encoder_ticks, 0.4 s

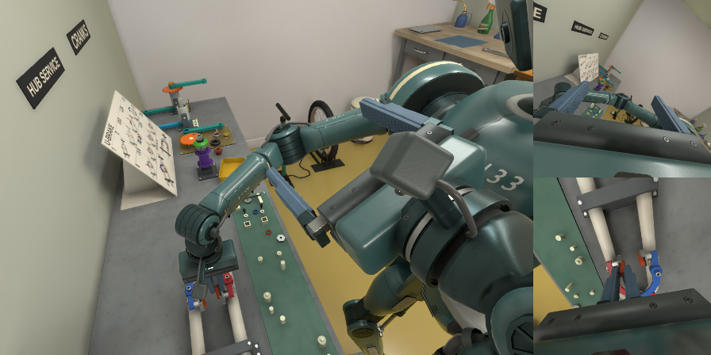R joints 70 12 -76 70 -112 92 -47, 526 -39 932, 1 -1 -100, 98 22 0, 10. L joints 54 14 2 139 -100 90 37, 338 69 1357, 38 -92 -7, -85 -37 38, 110. Torso joints 464. Base. Camera 404 309 1518, -1 -77 -63, -100 6 -5
2843,2184,1180,2848,773,3094,1514,10,2661,2204,2076,3631,913,3077,2473,110,464,0,0,2048

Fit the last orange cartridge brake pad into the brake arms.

2822,2179,1165,2827,758,3066,1506,0,2661,2203,2075,3629,913,3077,2472,110,464,0,0,2048
